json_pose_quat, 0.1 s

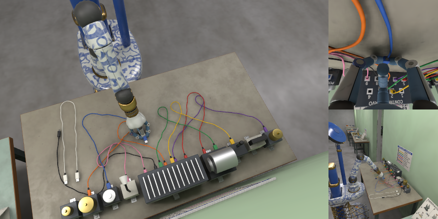R 534 69 12, 54 11 -83, 23 94 27, 15, tips 0 -7 142, 9 17 144, 18 -10 95. Base. Camera 862 32 1086, -37 15 -92, 34 94 2
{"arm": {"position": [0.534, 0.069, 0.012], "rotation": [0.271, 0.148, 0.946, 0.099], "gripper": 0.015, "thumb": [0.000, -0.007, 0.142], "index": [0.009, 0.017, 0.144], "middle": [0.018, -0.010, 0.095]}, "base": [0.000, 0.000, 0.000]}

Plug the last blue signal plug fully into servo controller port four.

{"arm": {"position": [0.534, 0.068, 0.010], "rotation": [0.270, 0.148, 0.946, 0.098], "gripper": 0.001, "thumb": [0.000, 0.012, 0.129], "index": [0.000, 0.000, 0.138], "middle": [0.018, -0.010, 0.096]}}
